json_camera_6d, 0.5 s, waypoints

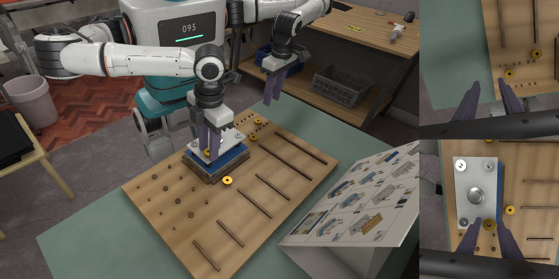R -3 31 691, -1 72 69, 57 57 -59, 38. L 221 -145 902, -1 72 69, -74 46 -50, 42. Base. Camera 619, 1 -72 -69
{"right": {"position": [-0.003, 0.031, 0.691], "rotation": [0.819, -0.389, 0.421, 0.573, 0.571, -0.588], "gripper": 0.038}, "left": {"position": [0.221, -0.145, 0.902], "rotation": [0.676, 0.515, -0.528, -0.737, 0.460, -0.495], "gripper": 0.042}, "base": [0.000, 0.000, 0.000]}

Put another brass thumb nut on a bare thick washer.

{"right": {"position": [-0.002, 0.017, 0.677], "rotation": [0.782, -0.424, 0.456, 0.623, 0.545, -0.561], "gripper": 0.038}, "left": {"position": [0.221, -0.145, 0.902], "rotation": [0.676, 0.515, -0.528, -0.737, 0.460, -0.495], "gripper": 0.042}, "base": [0.000, 0.000, 0.000]}
